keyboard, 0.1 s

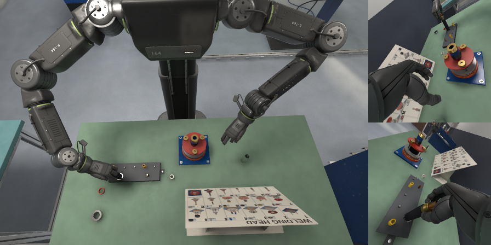R -337 796 179, 0 100 0, 98 0 -21, 20, tips 13 23 105, 20 56 105, 5 55 106, -9 34 55, -18 33 50. L 175 734 311, 0 100 0, 69 0 72, 46, tips 13 -10 105, 20 -69 106, 6 -69 106, -9 -34 55, -18 -33 50. Base. Camera 936, -2 89 46, 100 2 0

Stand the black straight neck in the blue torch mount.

R> x8 index 0 -2 0
